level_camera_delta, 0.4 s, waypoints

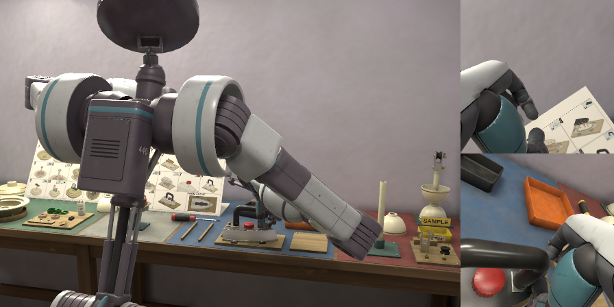R 141 617 1686, 0 100 0, 68 0 73, 0, tips 24 46 133, 27 70 136, 9 55 84. L -162 334 2027, 11 93 35, -29 37 -88, 5, tips 25 -40 134, 26 -77 136, 9 -54 92. Base. Camera 677, 0 20 98, 100 0 0

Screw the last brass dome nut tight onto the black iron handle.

R499500500500499500501t500503499i501497499m500500500 L500500500500500500499t500501500i500500500m500500499
